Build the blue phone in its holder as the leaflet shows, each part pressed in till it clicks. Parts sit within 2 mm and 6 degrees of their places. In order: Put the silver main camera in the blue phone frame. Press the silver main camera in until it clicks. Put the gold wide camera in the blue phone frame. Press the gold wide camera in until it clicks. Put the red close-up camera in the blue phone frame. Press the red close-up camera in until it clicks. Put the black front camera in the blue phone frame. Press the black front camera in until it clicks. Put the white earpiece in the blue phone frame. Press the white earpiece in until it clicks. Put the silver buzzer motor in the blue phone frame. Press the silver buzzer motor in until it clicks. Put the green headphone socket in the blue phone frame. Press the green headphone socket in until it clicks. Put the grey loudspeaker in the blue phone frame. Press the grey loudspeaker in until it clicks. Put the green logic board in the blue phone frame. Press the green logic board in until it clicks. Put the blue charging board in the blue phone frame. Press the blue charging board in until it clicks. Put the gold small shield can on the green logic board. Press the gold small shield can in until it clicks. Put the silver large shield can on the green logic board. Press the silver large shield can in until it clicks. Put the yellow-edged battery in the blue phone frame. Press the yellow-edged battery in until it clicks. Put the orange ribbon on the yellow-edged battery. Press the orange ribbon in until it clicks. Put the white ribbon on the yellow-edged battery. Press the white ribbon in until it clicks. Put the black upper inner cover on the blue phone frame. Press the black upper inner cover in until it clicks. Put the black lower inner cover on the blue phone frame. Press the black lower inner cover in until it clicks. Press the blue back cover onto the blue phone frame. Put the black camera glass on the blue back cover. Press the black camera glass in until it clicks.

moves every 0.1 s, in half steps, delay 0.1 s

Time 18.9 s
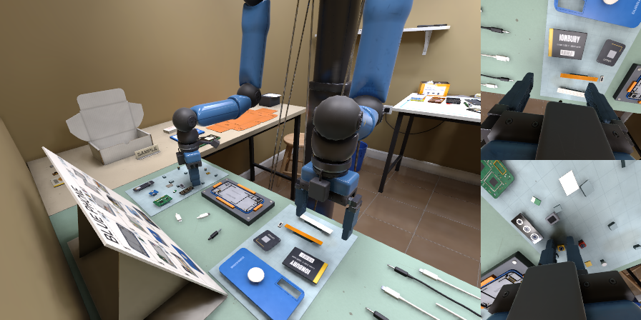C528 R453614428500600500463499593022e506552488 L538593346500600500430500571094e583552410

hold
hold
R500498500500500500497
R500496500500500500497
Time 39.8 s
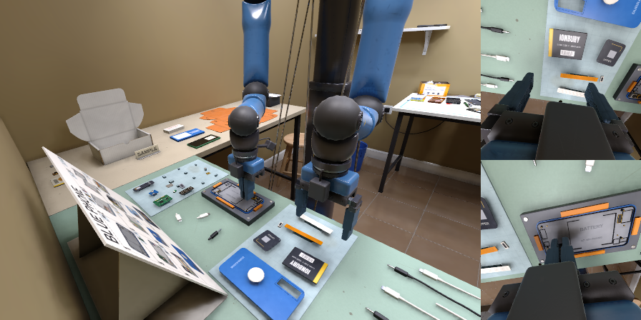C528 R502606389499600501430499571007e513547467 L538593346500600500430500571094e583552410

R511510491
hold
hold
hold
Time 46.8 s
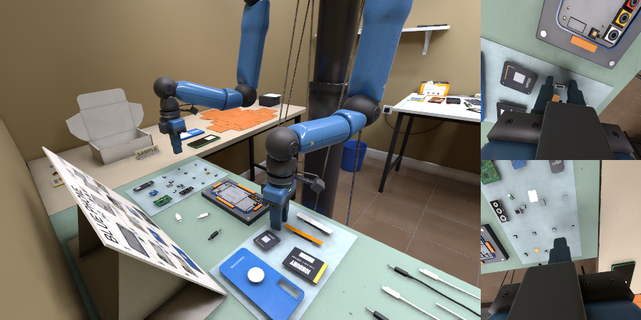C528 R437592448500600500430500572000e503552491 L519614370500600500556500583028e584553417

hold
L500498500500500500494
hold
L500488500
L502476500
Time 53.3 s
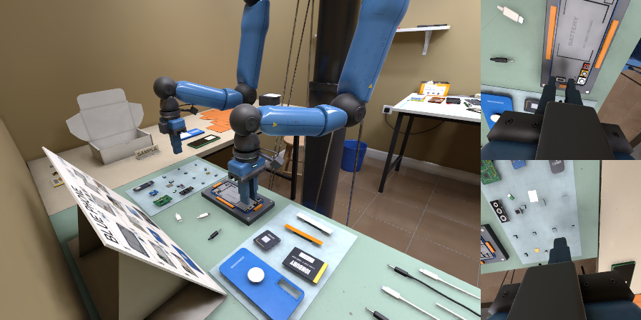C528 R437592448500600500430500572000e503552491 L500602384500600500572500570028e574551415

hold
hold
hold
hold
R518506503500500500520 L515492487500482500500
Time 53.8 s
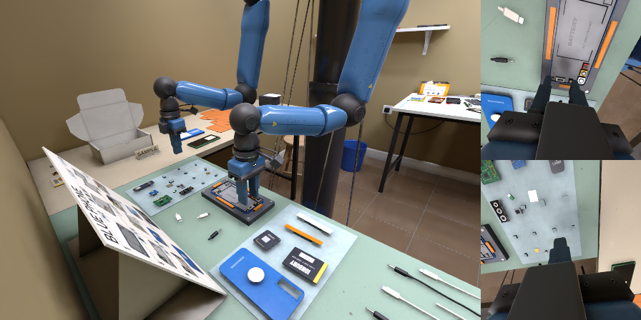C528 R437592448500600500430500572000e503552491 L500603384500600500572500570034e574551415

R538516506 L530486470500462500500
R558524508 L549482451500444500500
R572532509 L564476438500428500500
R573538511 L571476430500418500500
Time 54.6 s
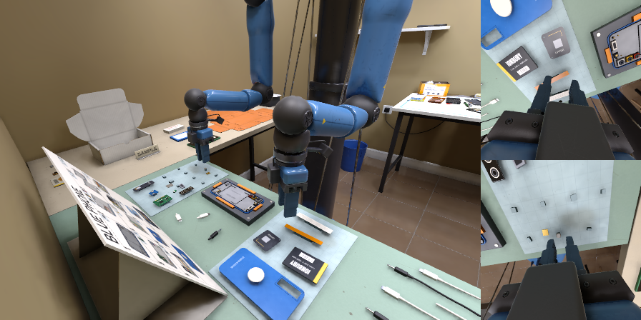C528 R461605452500600500430500571020e522553504 L526594358499600501471499596034e582552412

L564490436500424498500
L549494451498440498500
L532496466498460500500
L517496483498480500500
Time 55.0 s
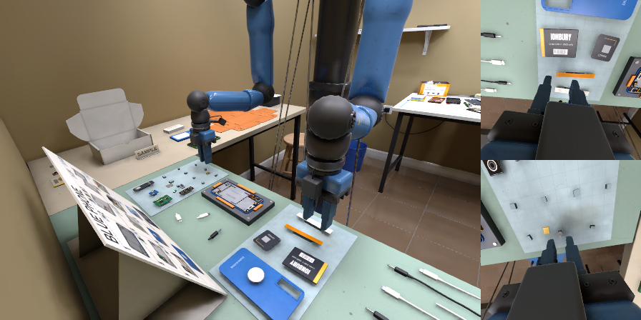C528 R461605452500600500430500572020e522553504 L538593347500600500431499573034e583552410

hold
L500500500
hold
R500502500
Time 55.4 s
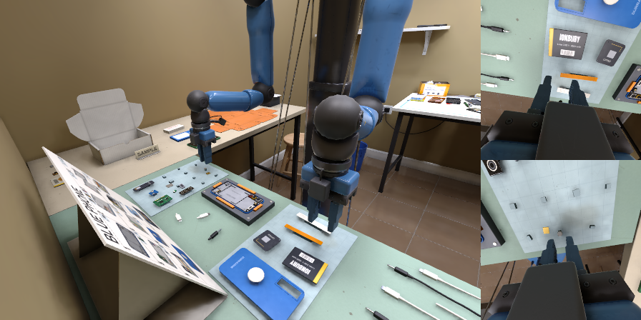C528 R461605452500600500430500572020e522553504 L538592346500600500429500571034e583552410

R500516500
R500530500
R500530500
R500522500
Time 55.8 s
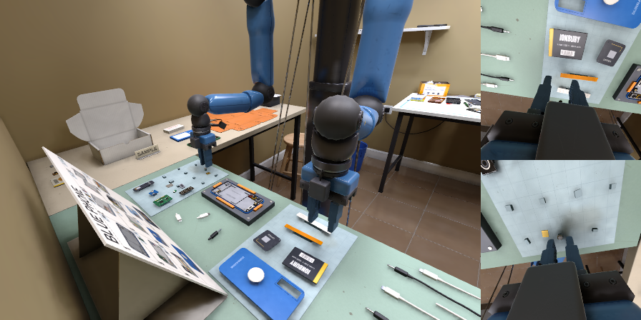C528 R461610452500600500430500572020e522553504 L538592346500600500430500571034e583552410

R500510500
hold
R502500500
R502500500500498500488
hold
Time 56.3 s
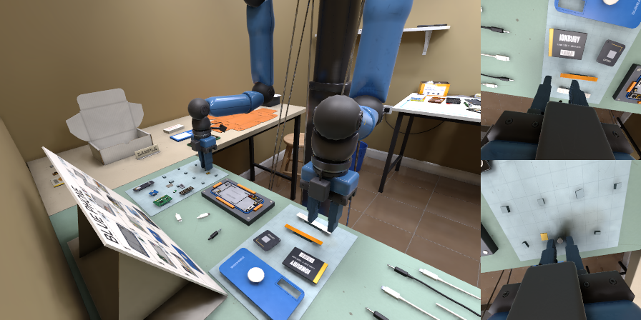C528 R461612452500600500430500571020e522553504 L538592346500600500430500571034e583552410

hold
hold
hold
hold
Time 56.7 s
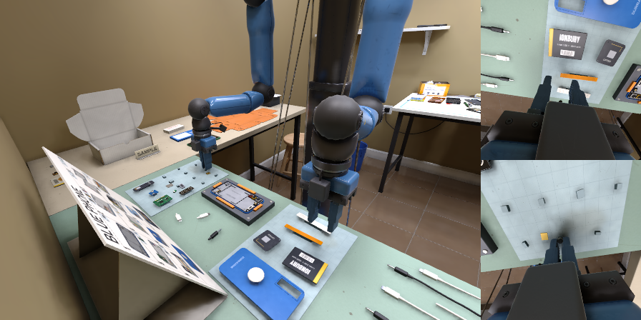C528 R461612452500600500429500571009e522553504 L538592346500600500430500571034e583552410

R500494500500500500497
R500486500
R500478500
R500474500
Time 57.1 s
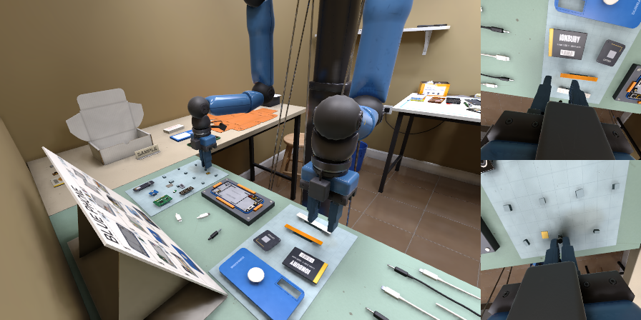C528 R461610452500600500429500571008e522553504 L538592346500600500430500571034e583552410

R500480500
R500492500
hold
hold
R513496481
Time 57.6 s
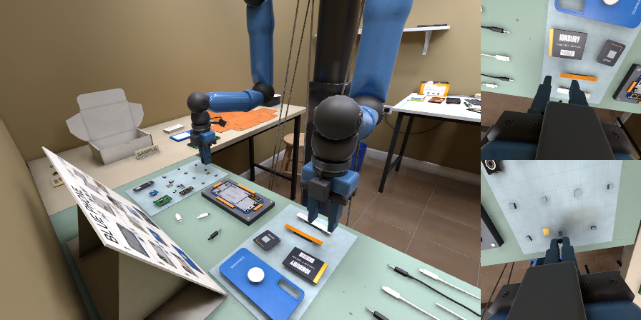C528 R461607452500600500429500571008e522553504 L538592346500600500430500571034e583552410

R531490458
R546488435500502500500
R557490419
R564494412
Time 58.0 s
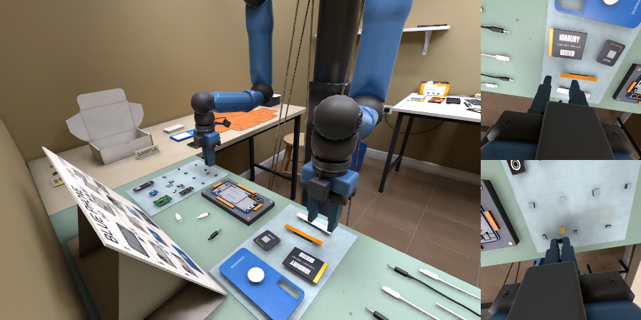C528 R467605443500600500430500571008e520553503 L538592346500600500430500571034e583552410

R564498410
R559506418
R553512429
R535516452
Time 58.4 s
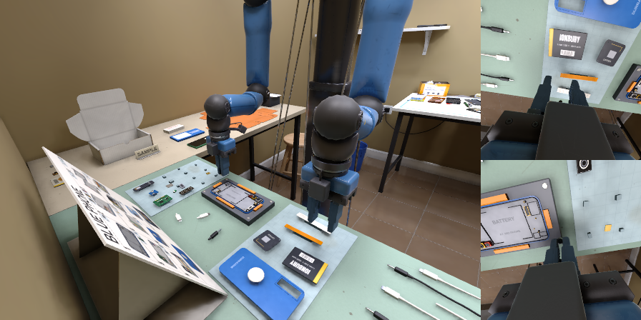C528 R483605422500600500430500572008e515553494 L538592346500600500430500571034e583552410

R518516475
R507510490
hold
R500500500500500500500
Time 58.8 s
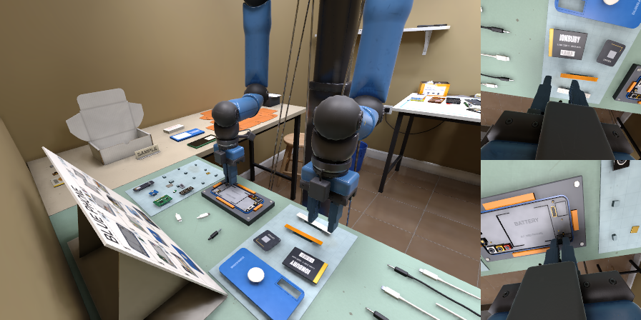C528 R486608417500600500430500572008e514553492 L538592346500600500430500571034e583552410

hold
hold
R500504500
R498508500
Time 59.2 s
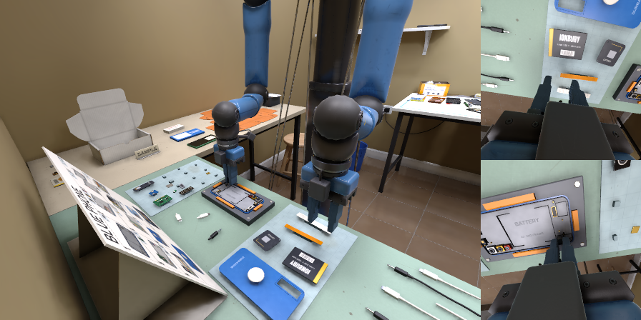C528 R486608417500600500430500572008e514553492 L538592346500600500430500571034e583552410

hold
R500500500500500500506
hold
hold
hold
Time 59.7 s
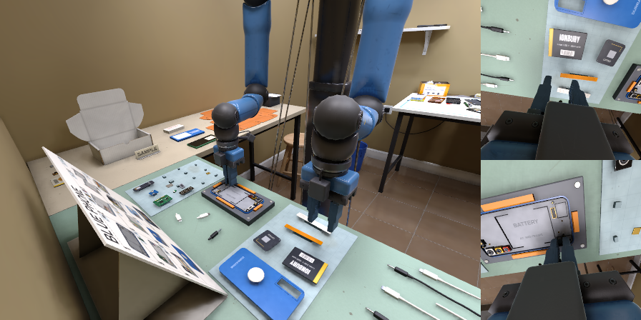C528 R486609417500600500430500572008e514553492 L538592346500600500430500571034e583552410

hold
hold
hold
R500496500
R500492500500500500486
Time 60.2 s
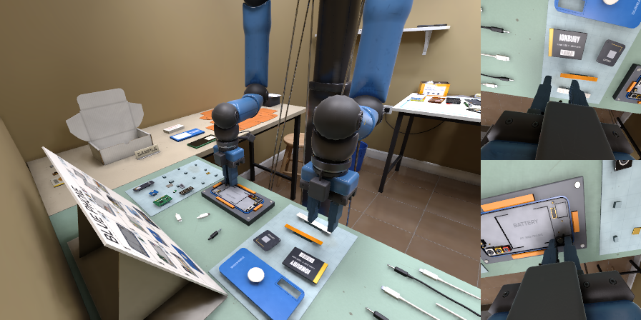C528 R486609417500600500430500572014e514553492 L538592346500600500430500571034e583552410

hold
hold
hold
hold
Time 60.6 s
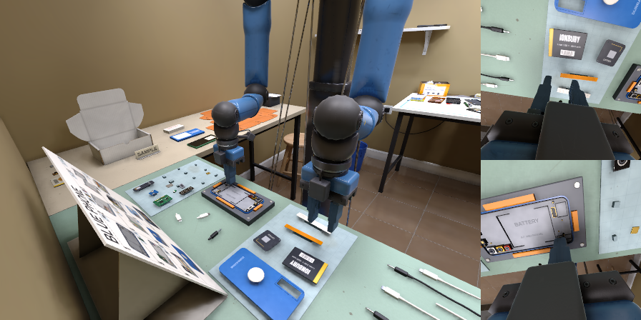C528 R486608417500600500430500572000e514553491 L538592346500600500430500571034e583552410

R502508500
R502518502
R502524502
R502532502
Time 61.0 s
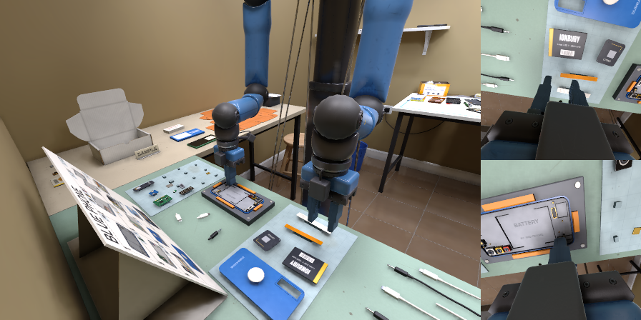C528 R486609417499600499430500572000e514553492 L538592346500600499430500571034e583552410

R502534504
R502532504
R502520504
R502506504
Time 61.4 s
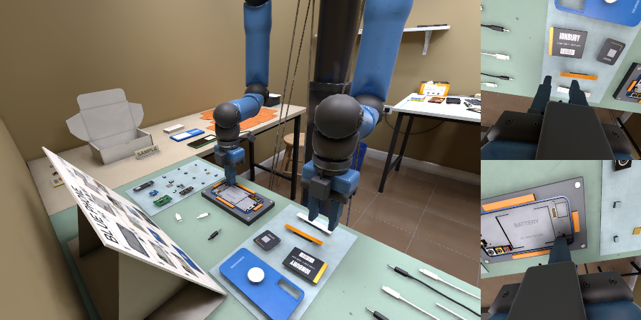C528 R486609417499600499430500572000e514553492 L539592346500600500430500571034e583552410

R502502502
hold
hold
hold
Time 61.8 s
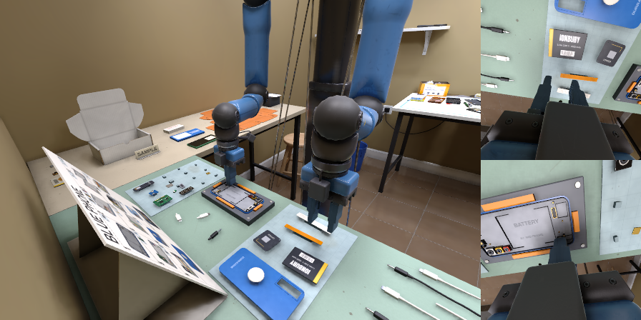C528 R486609417500600500430500572000e514553492 L538592346500600500430500571034e583552410

R500494502
R496484502500498500517
R476484498500494500500
R450490499500488500500
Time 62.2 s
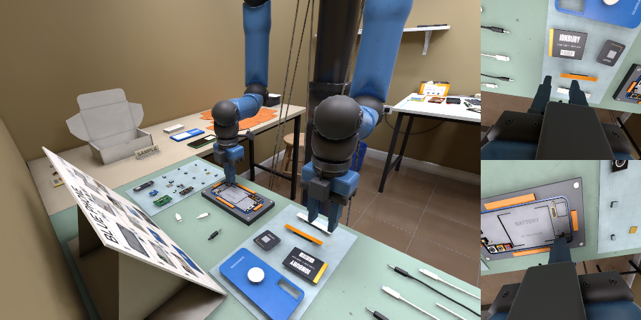C528 R484606417500600500429500570000e514553491 L538592346500600500430500571034e583552410

R422490499500480500500
R400492498500474500500
R388496497500472500500
R386500499500470500500
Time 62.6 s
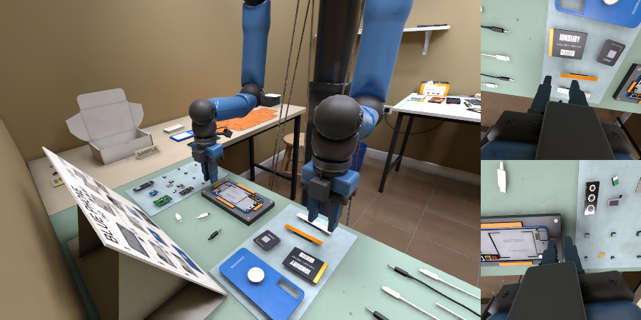C528 R467605416500600500419500558017e509552486 L538592346500600500430500571034e583552410

R388504499500470500500
R396508497500474502500
R418508499500480502500
R444506500502486502500
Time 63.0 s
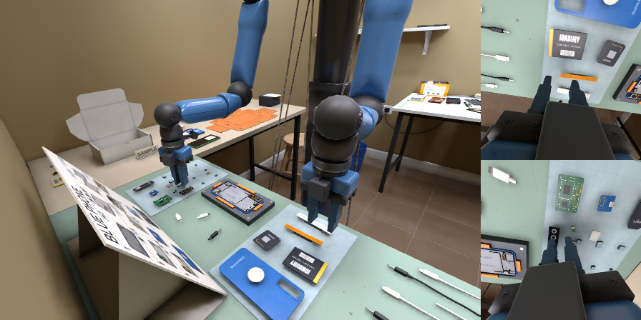C528 R443606416501600500408501540017e497548477 L538592346500600500430500571034e583552410

R472504500502492502500
hold
hold
hold
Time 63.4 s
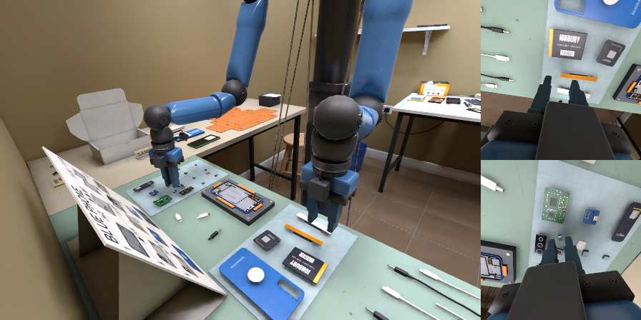C528 R437607416500600501406500535017e492546474 L538592346500600500430500571034e583552410

hold
hold
R500516500
R502532500498502500500
R502530500
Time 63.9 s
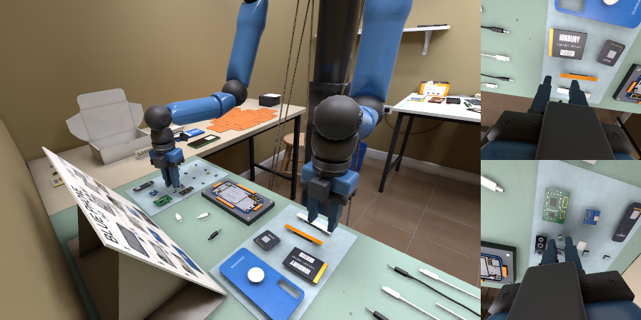C528 R437610416500600500406500535017e493546474 L538592346500600500430500571034e583552410

R500520500
R500510500
hold
hold
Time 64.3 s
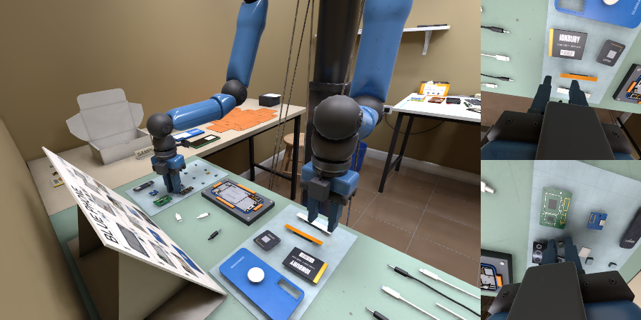C528 R438614416500600500407500536017e492546474 L538592346500600500430500571034e583552410

R500500500500500500489
hold
hold
hold
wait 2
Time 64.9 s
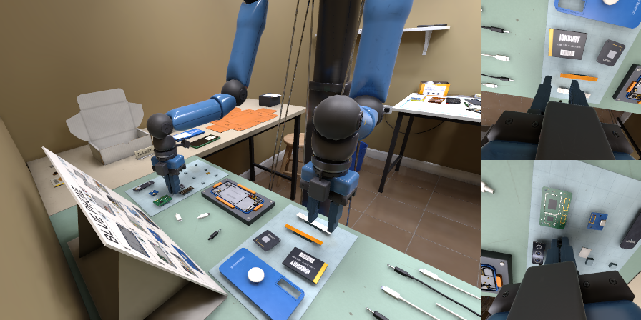C528 R438614416500600500407500536006e492546474 L538592346500600500430500571034e583552410

R500496500
R500488500500500500497
R500478500
R502468500500500500505
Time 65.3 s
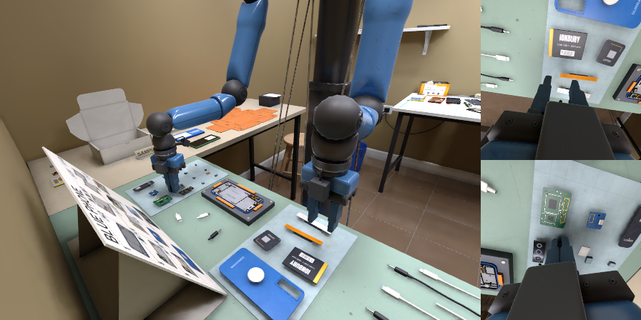C528 R437611416500600500407500536006e493546474 L538592346500600500430500571034e583552410

R502466500
R500480500
hold
hold
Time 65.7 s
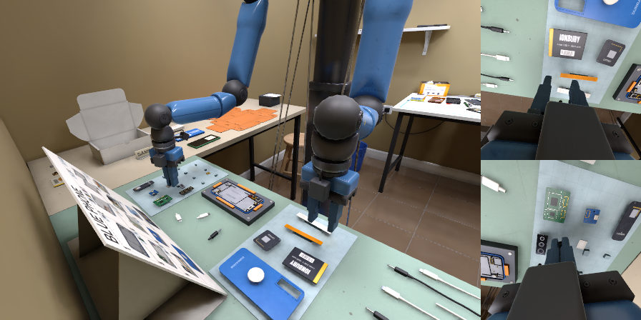C528 R438606416500600500407500536006e493546474 L538592346500600500430500571034e583552410

hold
R500498500
hold
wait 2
R514498501500518500500
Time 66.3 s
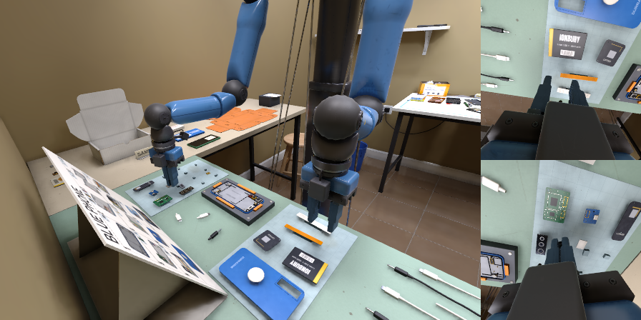C528 R438606416500600500407500536006e493546474 L538592346500600500430500571034e583552410

R530496502500538500500
R544494503500556500500
R554492501500572500500
R556492502500578500500
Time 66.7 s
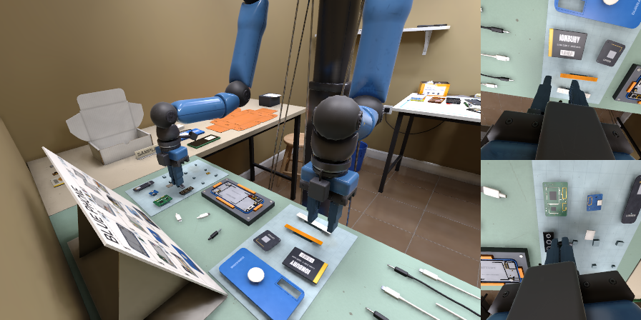C528 R445605416500600500424500565006e498549478 L538592346500600500430500571034e583552410

R554492501500580498500
R556494502500580498500
R558498502500578500500
R564498502500578500500
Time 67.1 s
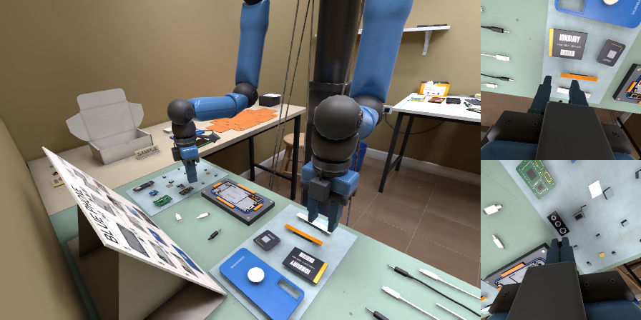C528 R456604416500600500468500595006e503550481 L538592346500600500430500571034e583552410

R570500502500580500500
R570502502500580500500
R564504504500580498500
R556506502498574498500
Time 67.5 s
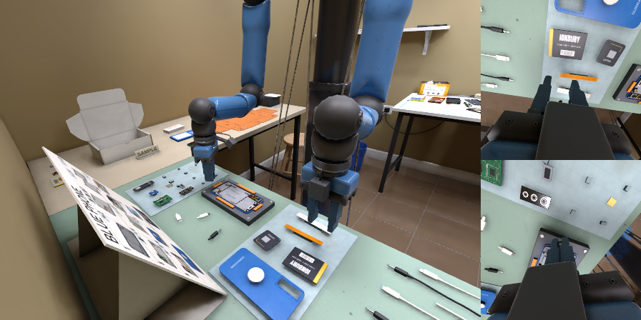C528 R473604417499600500536500593006e511552488 L538592346500600500430500571034e583552410

R548508501500564500500
R532512502500544500500
R516514501500522500500
R506510500500508500500
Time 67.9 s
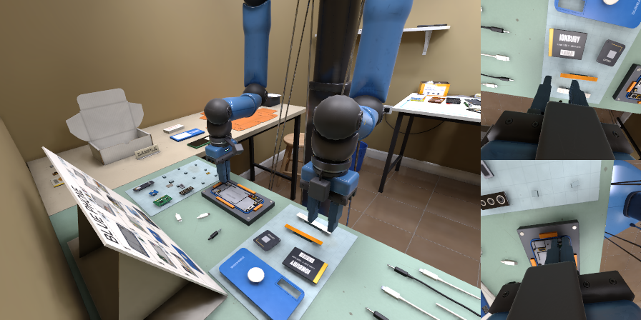C528 R481606417500600500569500573006e513553490 L538592346500600500430500571034e583552410

hold
hold
hold
R500502500
R500506502500502500500
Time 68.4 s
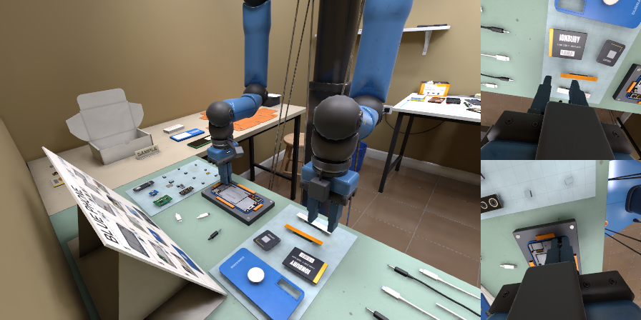C528 R482607417500600500571500570006e513553491 L538592346500600500430500571034e583552410

hold
R500502500500500500510
R500500500500500500507
hold
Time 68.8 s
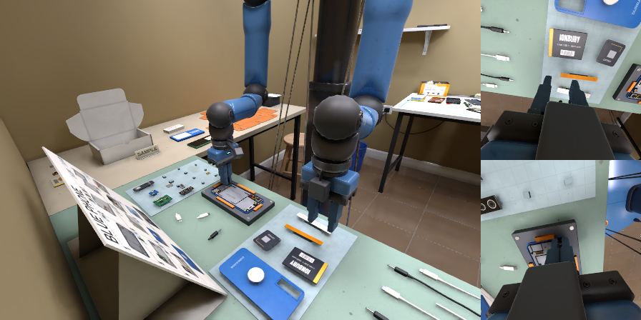C528 R482608417500600500572500569006e513553491 L538592346500600500430500571034e583552410

hold
hold
R500496500
R500494502
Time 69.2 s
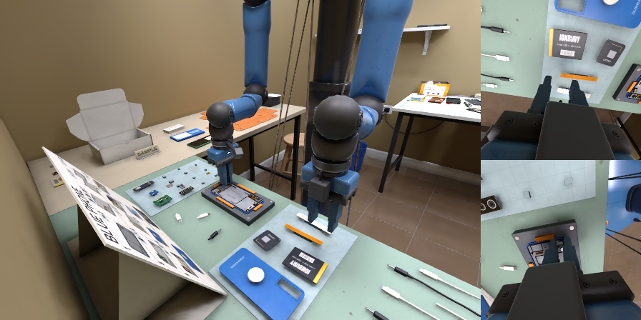C528 R482608417500600500572500569013e513553491 L538592346500600500430500571034e583552410

R494496508
R487498513
R489500511
hold
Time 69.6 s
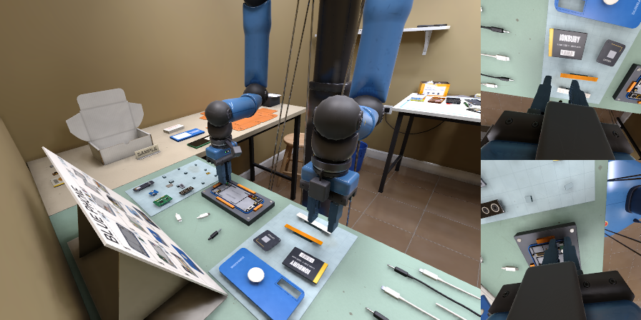C528 R481607419500600500572500569013e513553492 L538592346500600500430500571034e583552410

hold
R500498500500500500487
hold
R500500500
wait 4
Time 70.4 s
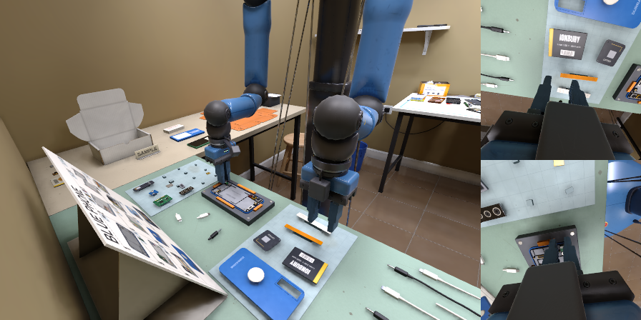C528 R480608420500600500572500569013e514553492 L538592346500600500430500571034e583552410

hold
hold
hold
hold
R500510500
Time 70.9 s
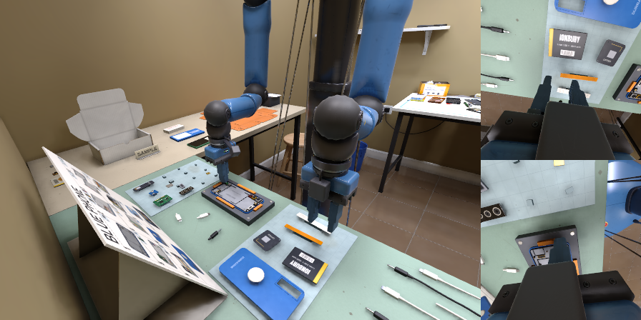C528 R480608420500600500572500569000e514553492 L538592346500600500430500571034e583552410

R500520500
R500524500
R500532500
R500534500
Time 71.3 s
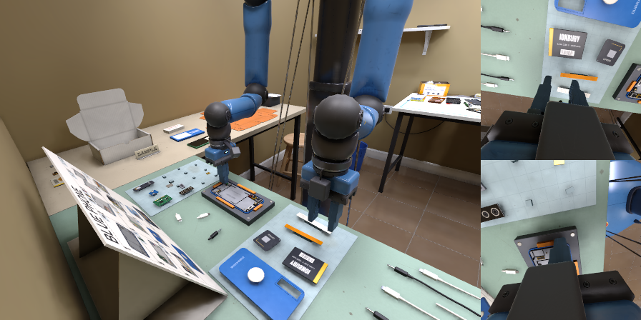C528 R480609420500600500572501569000e513553492 L539592346500600499430500571034e583552410

R500532500
R500518500
R500506500
R500502500
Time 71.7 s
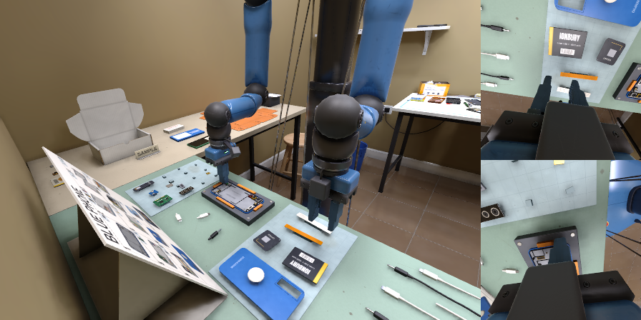C528 R480609420500600499572501569000e513553492 L539592346500600499430500571034e583552410

R500502500500500500500
hold
hold
R502494500
